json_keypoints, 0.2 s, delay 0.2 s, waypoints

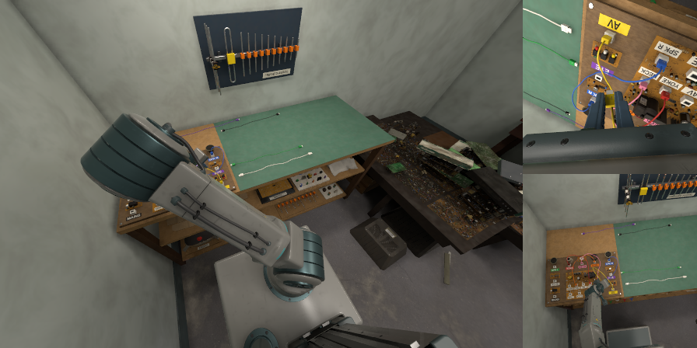R 569 178 145, 41 -24 -88, -33 86 -39, 13. Base. Camera -6 122 744, 58 -23 -78, -37 -93 0
{"arm": {"points": [519.9, 206.8, 250.4, 574.5, 163.7, 151.3, 563.6, 192.0, 138.5]}, "base": [0.0, 0.0, 0.000]}

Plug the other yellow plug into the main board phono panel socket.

{"arm": {"points": [511.9, 284.6, 236.6, 575.9, 262.9, 137.0, 572.9, 282.3, 132.8]}, "base": [-0.1, 0.0, 0.000]}
